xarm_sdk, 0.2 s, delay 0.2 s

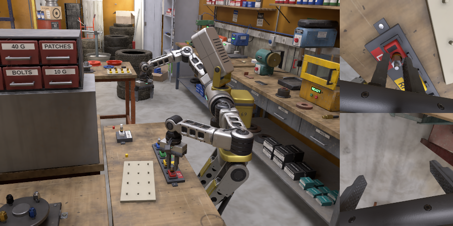R 478 -355 132, 0 0 -100, 75 66 0, 110. L 285 369 61, 0 -1 -100, 87 -50 0, 24. Base. Camera 307 1503 757, 0 -93 -36, -100 -1 4
right.set_servo_cartesian([478.1, -355.2, 131.7, 179.8, 0.0, 131.5])
right.set_gripper_position(850)
left.set_servo_cartesian([285.4, 368.9, 60.7, 179.9, 0.4, 60.2])
left.set_gripper_position(187)
base.move(0.0, 0.0, 0.0)

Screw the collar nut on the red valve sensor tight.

right.set_servo_cartesian([478.2, -355.2, 131.6, 179.8, 0.0, 131.5])
left.set_servo_cartesian([285.4, 368.8, 60.5, 180.0, 0.4, 98.4])
